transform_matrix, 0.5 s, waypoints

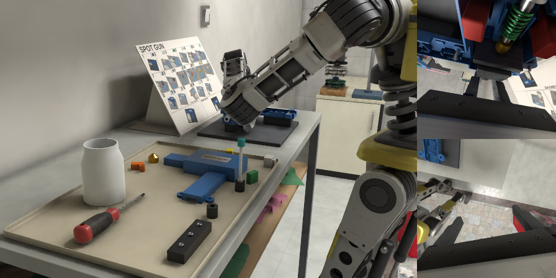R 330 -309 221, 0 0 -100, 71 -71 0, 110. L 507 -59 77, 24 -66 -71, 94 34 0, 27. Base. Camera -328 1050 391, 64 -70 -31, -74 -68 1
right matrix: 0.709 0.705 0.001 0.330 0.705 -0.709 -0.001 -0.309 -0.001 0.001 -1.000 0.221; gripper: 0.110
left matrix: -0.239 0.942 0.235 0.507 0.670 0.335 -0.662 -0.059 -0.702 0.000 -0.712 0.077; gripper: 0.027
base: 0.000 0.000 0.000

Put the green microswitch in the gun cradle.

left matrix: -0.197 0.954 0.226 0.504 0.690 0.299 -0.659 -0.056 -0.696 0.026 -0.717 0.140
